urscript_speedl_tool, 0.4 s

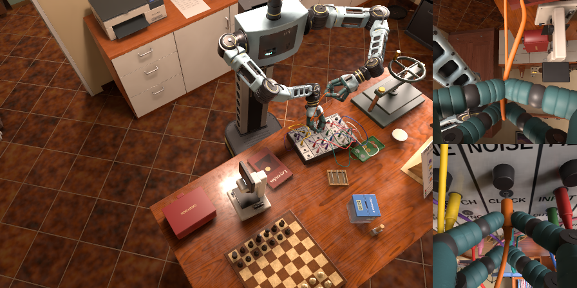R 448 1408 938, 19 77 -61, 95 1 31, 4, tips 19 -8 130, 19 13 130, -19 5 130, -19 -5 130. L 446 1141 947, -83 50 -25, 29 0 -96, 0, tips 19 5 109, 19 -6 108, -19 -7 129, -19 6 129. Base. Camera 2265, -5 85 52, 100 6 0

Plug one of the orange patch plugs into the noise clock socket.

speedl(in_tool([0.009, -0.002, 0.009, 0.00, 0.00, 0.00]), a=5) # right
rq_move(255) # right
set_thumb([0.000, 0.029, -0.024]) # right
set_index([0.000, -0.039, -0.039]) # right
set_middle([0.000, -0.038, -0.040]) # right
set_ring([0.000, 0.038, -0.041]) # right
speedl(in_tool([0.010, 0.000, 0.006, 0.00, 0.00, 0.00]), a=5) # left
rq_move(255) # left
set_thumb([0.000, 0.000, 0.000]) # left
set_index([0.000, 0.000, 0.000]) # left
set_middle([0.000, 0.000, 0.000]) # left
set_ring([0.000, 0.000, 0.000]) # left
set_base([0.000, 0.000, 0.000])
